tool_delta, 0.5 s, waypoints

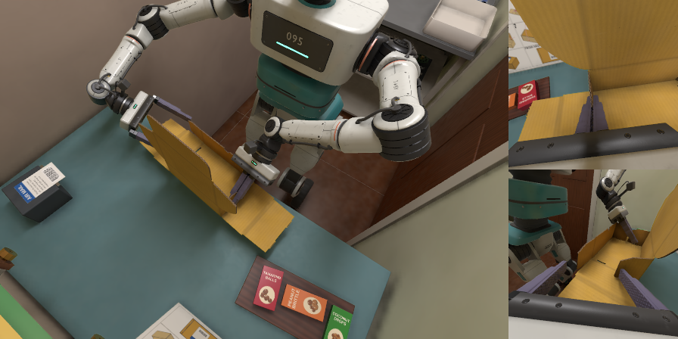R -208 705 513, 87 43 -25, -27 0 -96, 128. L -29 717 274, -49 66 -57, -76 0 65, 2. Base. Camera 794, 5 88 48, 100 -6 0

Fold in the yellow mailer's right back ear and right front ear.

R506525513467501516468 L500501500500500499498 B500500500
